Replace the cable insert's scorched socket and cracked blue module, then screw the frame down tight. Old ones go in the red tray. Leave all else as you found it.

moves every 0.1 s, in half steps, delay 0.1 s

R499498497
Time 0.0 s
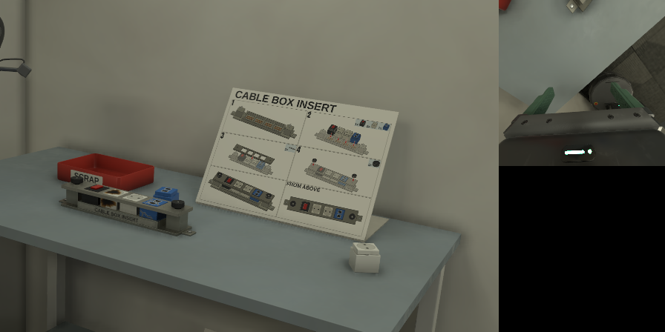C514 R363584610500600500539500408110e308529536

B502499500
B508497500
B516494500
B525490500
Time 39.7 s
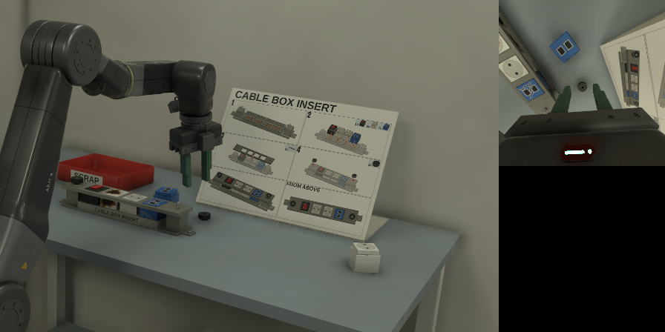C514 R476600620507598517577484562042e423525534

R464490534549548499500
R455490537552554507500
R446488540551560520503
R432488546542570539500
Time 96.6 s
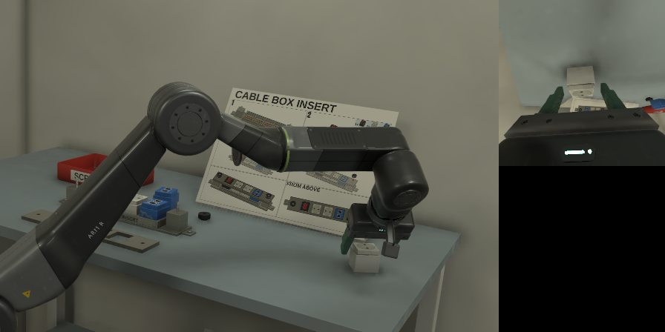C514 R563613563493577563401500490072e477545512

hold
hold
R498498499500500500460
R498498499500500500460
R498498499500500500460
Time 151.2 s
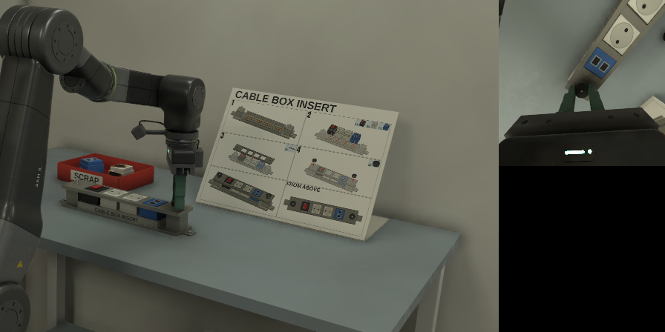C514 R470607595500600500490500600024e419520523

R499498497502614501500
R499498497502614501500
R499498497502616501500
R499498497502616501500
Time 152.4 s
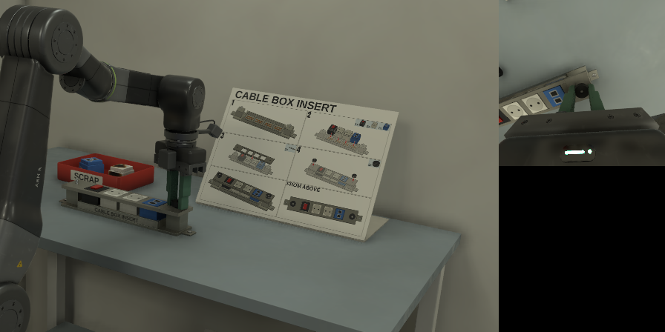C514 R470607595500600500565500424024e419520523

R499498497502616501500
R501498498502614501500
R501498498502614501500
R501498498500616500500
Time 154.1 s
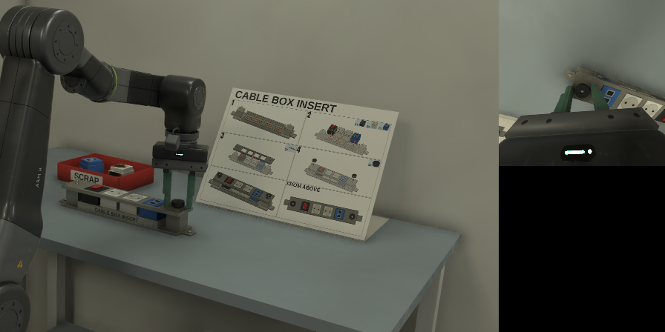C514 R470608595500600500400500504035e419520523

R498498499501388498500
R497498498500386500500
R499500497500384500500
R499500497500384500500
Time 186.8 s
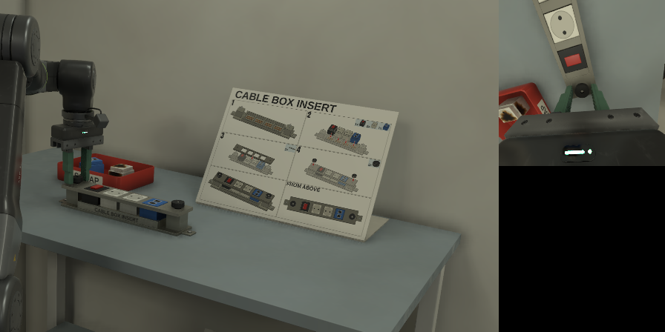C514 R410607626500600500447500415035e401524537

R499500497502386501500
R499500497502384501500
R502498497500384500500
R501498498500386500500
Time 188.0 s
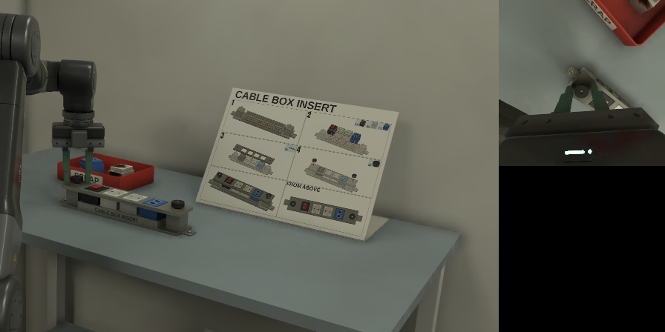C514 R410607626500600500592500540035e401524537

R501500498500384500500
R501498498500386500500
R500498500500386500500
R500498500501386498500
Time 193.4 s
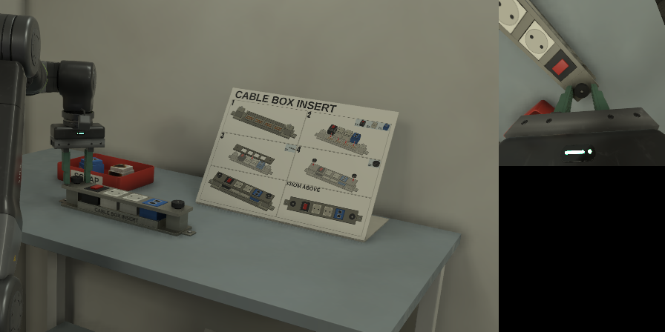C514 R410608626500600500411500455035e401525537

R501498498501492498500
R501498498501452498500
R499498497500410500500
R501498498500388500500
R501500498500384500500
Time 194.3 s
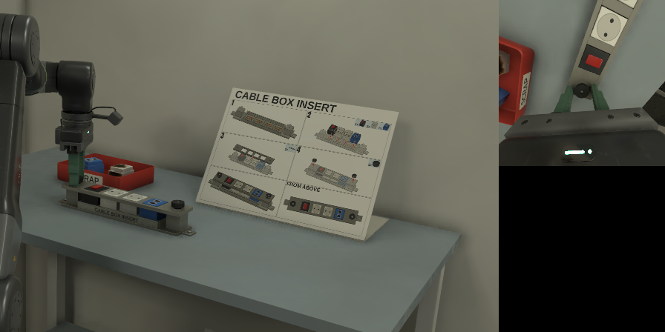C514 R410608626500600500509500400035e401524537

R501500498500384500500
R501498498500384500500
R501498498500384500500
R501498498500384500500
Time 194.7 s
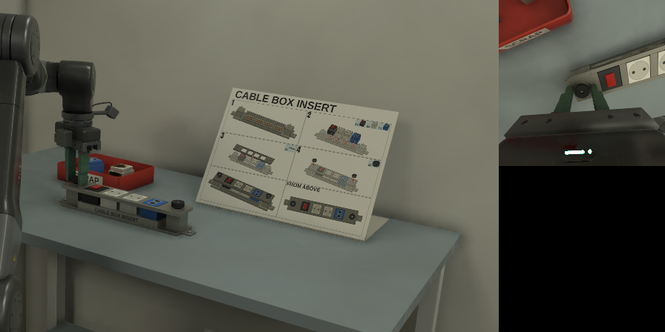C514 R410608626500600500581500442035e401524537

R502500497500382500500
R502500497501382498500
R501498498501384498500
R500498500500384500500
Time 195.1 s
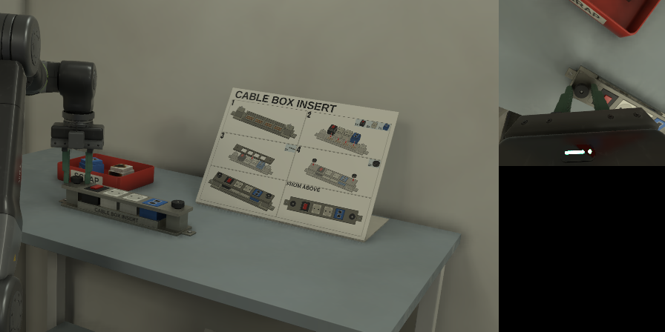C514 R410608626500600500597500524035e401524537

R500500500500384500500
R501500498500384500500
R501498498501384498500
R501498498501384498500
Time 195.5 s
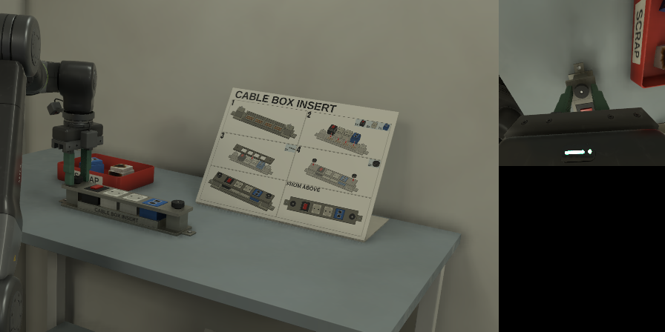C514 R410608626500600500546500589035e401524537

R501498498500384500500
R500498500500392500465
R500498500500432500500
R499500497500474500500
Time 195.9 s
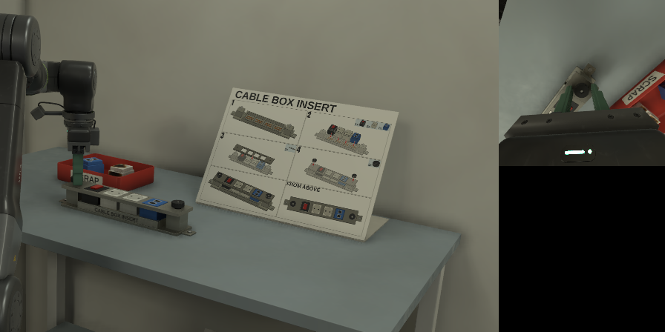C514 R410607626500600500465500594035e401524537

hold
hold
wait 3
R501500498500508500500
R501500498500548500500
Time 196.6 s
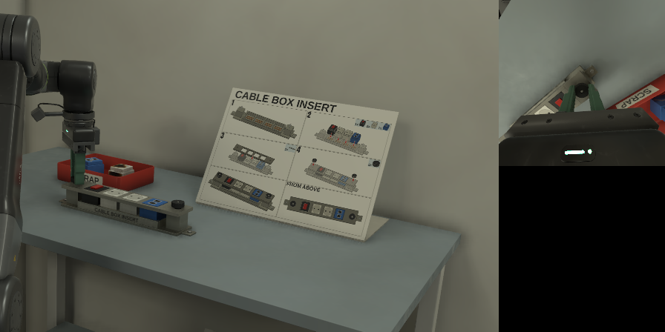C514 R410607626500600500454500589024e401524537

R501500498500590500500
R501500498500612500500
R501500498500616500500
R501500498500616500500
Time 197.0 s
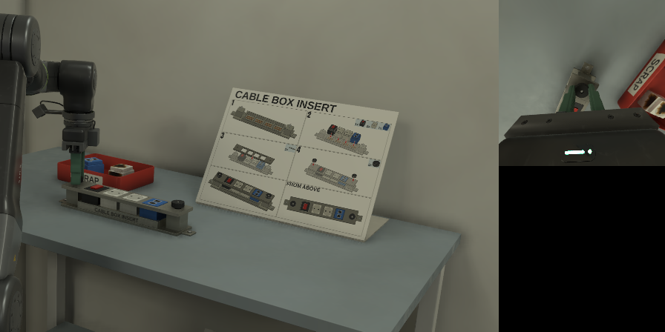C514 R410607626500600500508500600024e401524537

R501500498500616500500
R501500498500616500500
R500500500500616500500
R500500500500616500500
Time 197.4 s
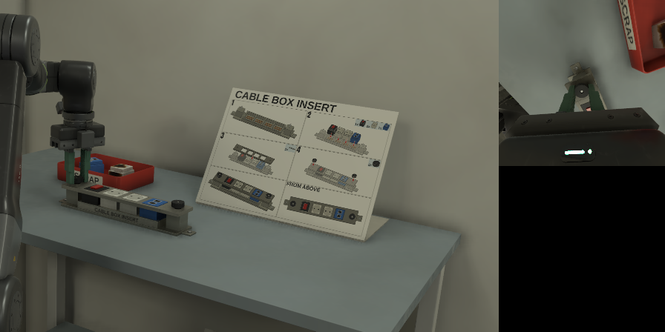C514 R410607626500600500573500568024e401524537

R500500500500618500500
R500500500500618500500
R500500500500616500500
R500500500500616500500
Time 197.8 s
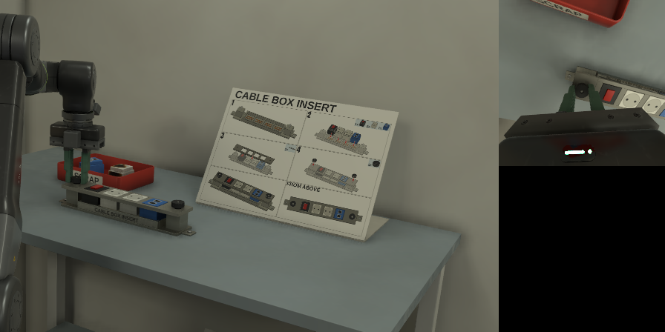C514 R410607626500600500598500478024e401524537

R500500500500616500500
R500500500500616500500
R500500500500616500500
R500500500500616500500
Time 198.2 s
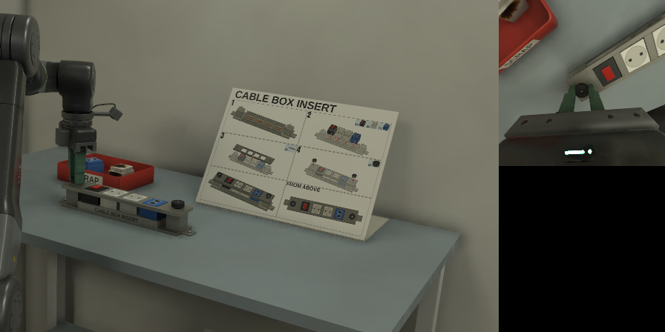C514 R410608626500600500548500412024e401524537

R501500498500616500500
R501500498500616500500
R501500498500618500500
R501500498500618500500
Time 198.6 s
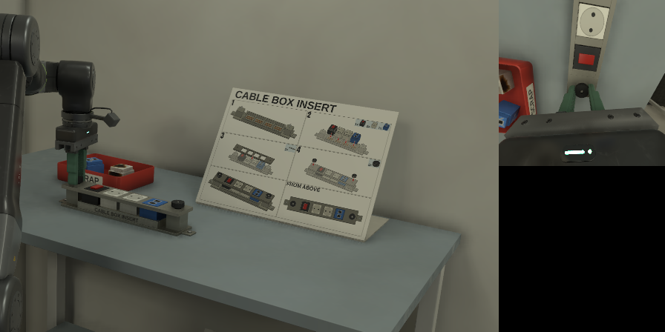C514 R410608626500600500465500406024e401524537

R501500498500608500511
R501500498500568500500
R501500498500526500500
hold
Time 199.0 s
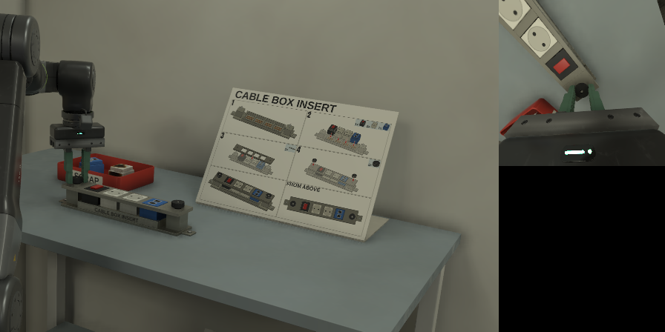C514 R410608626500600500412500453028e401524537

hold
hold
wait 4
R501498498502454501500
R499498497500406500500
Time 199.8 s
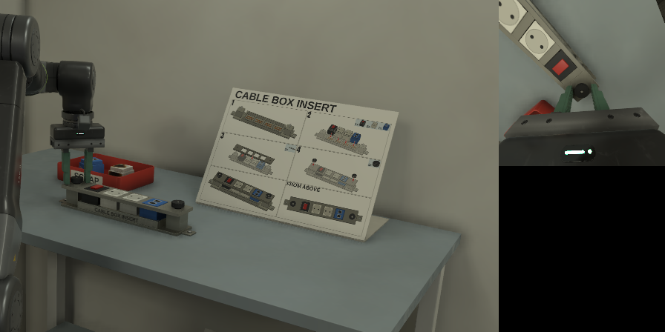C514 R410608626500600500411500454035e401525537

R499498497500386500500
R498498499500386500500
R501498498500386500500
R501498498500384500500
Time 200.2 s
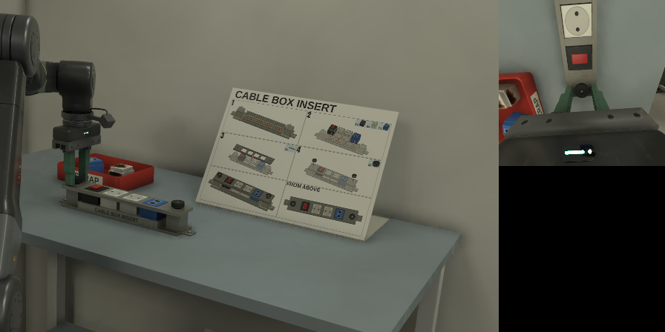C514 R410608626500600500466500406035e401524537

R502500497500384500500
R502500497500386500500
R501498498500386500500
R501498498500386500500
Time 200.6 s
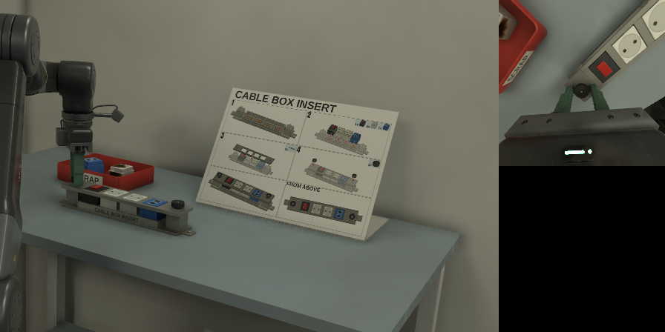C514 R410608626500600500548500412035e401524537

R501498498500386500500
R501498498500384500500
R501498498501384498500
R501500498501386498500
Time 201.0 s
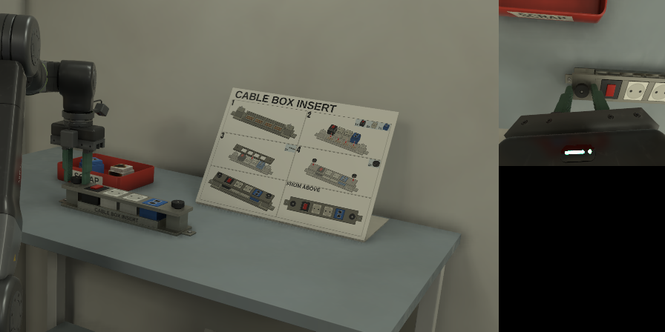C514 R410607626500600500595500467035e401524537

R501500498500386500500
R501500498500386500500
R501498498500384500500
R501498498500384500500
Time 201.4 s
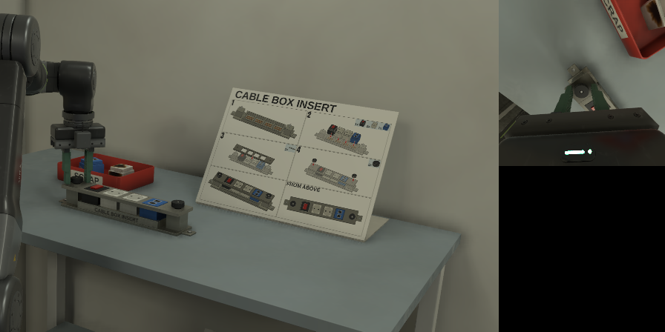C514 R410608626500600500581500558035e401524537

R500498500500386500500
R500498500501386498500
R501498498501386498500
R501500498500386500500
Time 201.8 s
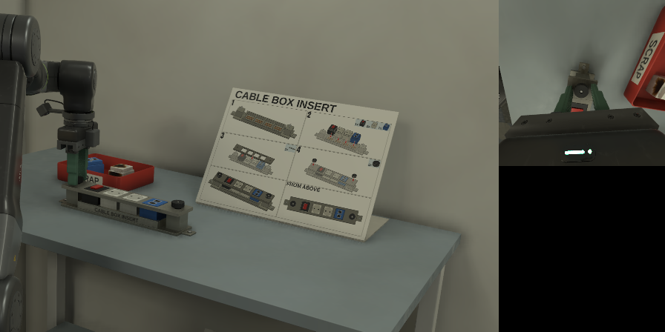C514 R410607626500600500510500599035e401524537

R501500498500384500500
R501498498500384500500
R499498497500386500500
R498498499500394500465
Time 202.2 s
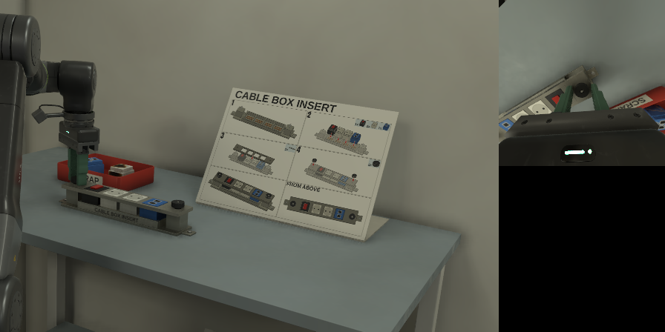C514 R410607626500600500432500573035e401524537

R498500499500432500500
R501500498500474500500
hold
hold
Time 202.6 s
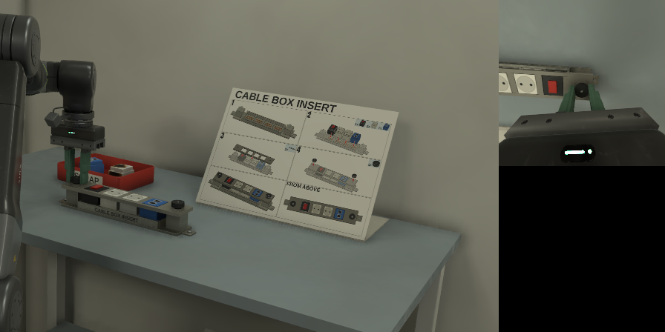C514 R410607626500600500405500531024e401525537

hold
R501500498502508501500
R501500498502548501500
R501500498500590500500
R501500498500610500500
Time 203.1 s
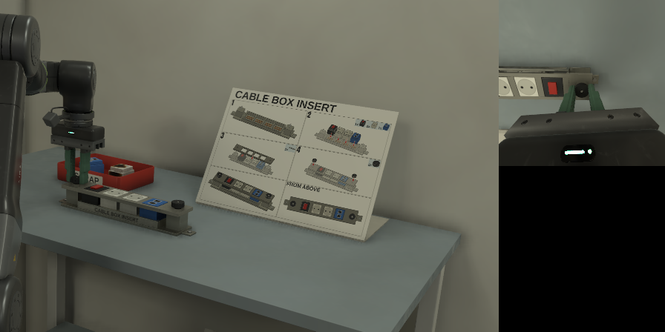C514 R410607626500600500410500544024e401524537

R501500498500614500500
R501500498500614500500
R501500498500614500500
R501500498500614500500
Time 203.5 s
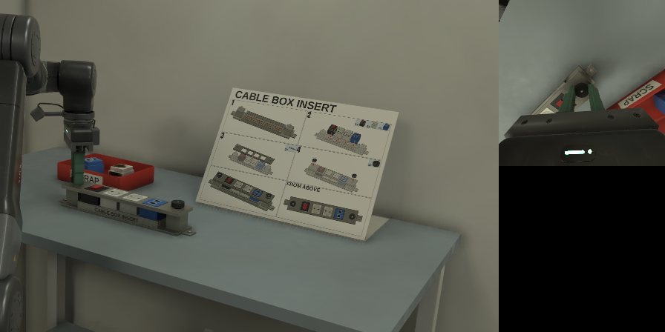C514 R410607626500600500471500596024e401524537

R501500498500614500500
R501500498500616500500
R501500498500616500500
R501500498500614500500
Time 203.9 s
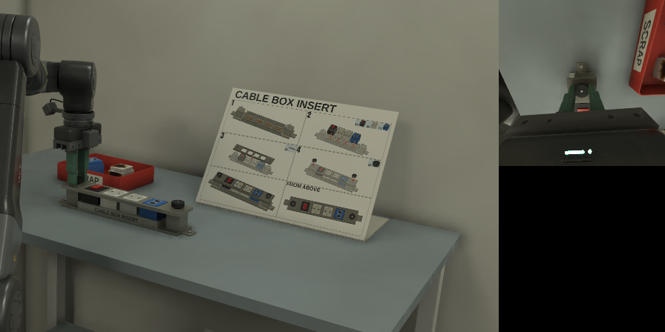C514 R410608626500600500552500585024e401524537

R500500500500614500500
R500500500500616500500
R500500500500616500500
R500500500500614500500
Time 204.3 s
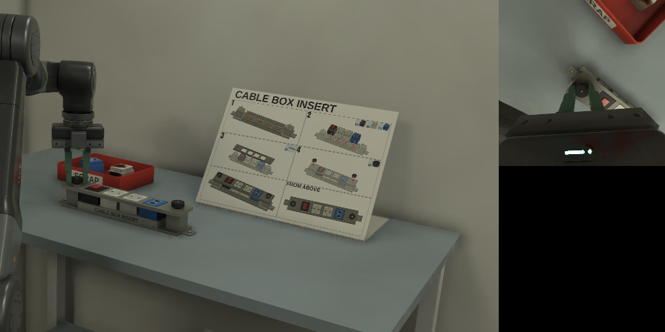C514 R410608626500600500598500517024e401524537

R500500500500606500500
R500500500500568500500
R501500498500526500500
hold
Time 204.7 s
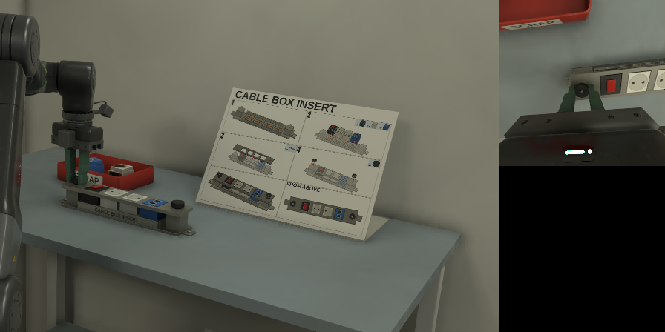C514 R410608626500600500586500449024e401524537

hold
R501500498500526500500
R500500500500552500500
R500500500500562500500
